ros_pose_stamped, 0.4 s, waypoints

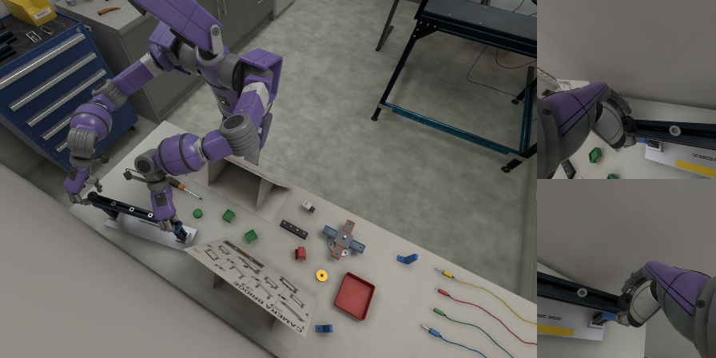R 653 -150 208, -1 -1 -100, 100 -6 -1, 39, tips 15 20 124, 24 74 126, 6 73 125, -10 41 62. L 588 151 210, 1 -1 -100, -69 -73 0, 39, tips 15 -20 124, 24 -74 125, 6 -74 125, -10 -41 63. Base. Camera 725 619 1063, -45 -25 -85, -50 87 1
right_pose: {position: {x: 0.6535, y: -0.1495, z: 0.2081}, orientation: {x: 0.728, y: 0.685, z: -0.005, w: 0.000}}
right_gripper: {position: 0.0388}
right_thumb: {thumb_x: 0.0149, thumb_y: 0.0199, thumb_z: 0.1243}
right_index: {index_x: 0.0239, index_y: 0.0738, index_z: 0.1255}
right_middle: {middle_x: 0.0059, middle_y: 0.0734, middle_z: 0.1249}
right_ring: {ring_x: -0.0098, ring_y: 0.0410, ring_z: 0.0621}
left_pose: {position: {x: 0.5883, y: 0.1514, z: 0.2099}, orientation: {x: 0.929, y: -0.369, z: 0.004, w: 0.003}}
left_gripper: {position: 0.0392}
left_thumb: {thumb_x: 0.0153, thumb_y: -0.0196, thumb_z: 0.1241}
left_index: {index_x: 0.0243, index_y: -0.0738, index_z: 0.1251}
left_middle: {middle_x: 0.0065, middle_y: -0.0739, middle_z: 0.1254}
left_ring: {ring_x: -0.0098, ring_y: -0.0408, ring_z: 0.0626}
base: {forward: 0.0000, left: 0.0000, turn_left: 0.000}

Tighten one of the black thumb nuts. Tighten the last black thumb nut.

right_pose: {position: {x: 0.6545, y: -0.1512, z: 0.2081}, orientation: {x: 0.414, y: 0.910, z: -0.002, w: -0.001}}
right_gripper: {position: 0.0392}
right_thumb: {thumb_x: 0.0149, thumb_y: 0.0197, thumb_z: 0.1243}
right_index: {index_x: 0.0239, index_y: 0.0736, index_z: 0.1255}
right_middle: {middle_x: 0.0059, middle_y: 0.0732, middle_z: 0.1248}
right_ring: {ring_x: -0.0099, ring_y: 0.0405, ring_z: 0.0655}
left_pose: {position: {x: 0.5883, y: 0.1514, z: 0.2079}, orientation: {x: 1.000, y: 0.011, z: 0.000, w: -0.002}}
left_gripper: {position: 0.0398}
left_thumb: {thumb_x: 0.0155, thumb_y: -0.0194, thumb_z: 0.1242}
left_index: {index_x: 0.0243, index_y: -0.0736, index_z: 0.1251}
left_middle: {middle_x: 0.0065, middle_y: -0.0737, middle_z: 0.1254}
left_ring: {ring_x: -0.0098, ring_y: -0.0402, ring_z: 0.0652}
